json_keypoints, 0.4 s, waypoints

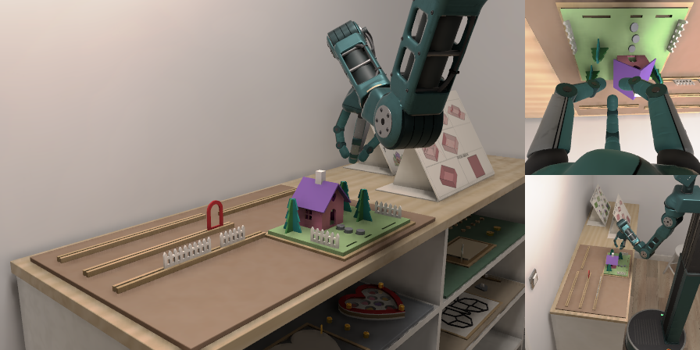R 365 -276 976, 18 1 -98, 60 79 12, 23, tips 0 -20 153, 17 10 152, -17 10 153. Base. Camera -107 744 1193, 56 -80 -23, -82 -57 -1
{"arm": {"points": [342.7, -277.1, 1093.8, 351.8, -293.4, 973.3, 377.9, -259.0, 978.5], "thumb": [0.0, -20.2, 152.8], "index": [17.2, 9.9, 152.4], "middle": [-17.4, 10.0, 152.6]}, "base": [0.0, 0.0, 0.000]}

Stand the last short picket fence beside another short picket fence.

{"arm": {"points": [402.6, -192.6, 1107.5, 420.9, -196.8, 987.0, 429.6, -155.0, 994.6], "thumb": [0.0, -20.7, 152.8], "index": [17.1, 10.3, 152.4], "middle": [-17.4, 9.9, 152.6]}}
